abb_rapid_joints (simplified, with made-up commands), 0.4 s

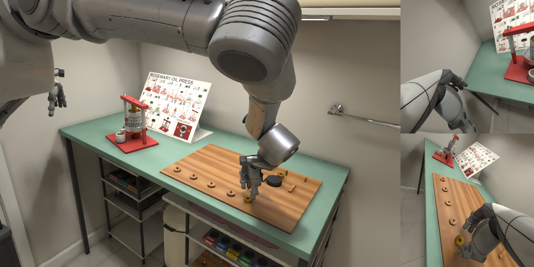R joints -16 87 -26 103 116 -20 -55, 370 -578 904, 0 0 -100, 83 56 0, 39, tips 14 23 134, 26 78 135, 7 78 135, -11 43 71. L joints -6 13 -36 144 -30 -114 55, 370 236 1032, 0 0 -100, -82 -57 0, 104, tips 9 10 133, 25 -112 135, 6 -113 135, -11 -113 131. Torso joints 903. Base. Camera -316 -718 1370, 84 38 -38, 43 -90 3
T_ROB_R: MoveAbsJ [-16.2,87.1,-25.5,102.7,116.2,-20.1,-55.1], v10, fine, tool0;
T_ROB_R: g_MoveTo 39.1;
T_ROB_R: Set_thumb [14.1,23.0,133.8];
T_ROB_R: Set_index [25.7,78.2,135.4];
T_ROB_R: Set_middle [7.0,78.4,135.0];
T_ROB_R: Set_ring [-10.6,43.4,71.2];
T_ROB_L: MoveAbsJ [-6.2,13.5,-35.6,143.7,-30.0,-114.5,54.6], v10, fine, tool0;
T_ROB_L: g_MoveTo 103.7;
T_ROB_L: Set_thumb [8.8,10.0,133.1];
T_ROB_L: Set_index [24.9,-112.4,134.9];
T_ROB_L: Set_middle [6.5,-112.6,135.3];
T_ROB_L: Set_ring [-11.3,-113.2,131.3];
Set_torso [902.8];
Set_base [0.0,0.0,0.0];

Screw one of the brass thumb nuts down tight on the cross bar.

T_ROB_R: MoveAbsJ [-14.2,83.7,-28.0,100.3,113.3,-20.0,-54.6], v80, fine, tool0;
T_ROB_R: Set_thumb [14.2,23.6,133.8];
T_ROB_R: Set_index [25.8,77.2,135.4];
T_ROB_R: Set_middle [7.0,77.9,135.0];
T_ROB_R: Set_ring [-10.6,43.3,71.0];
Set_base [0.0,0.2,0.0];
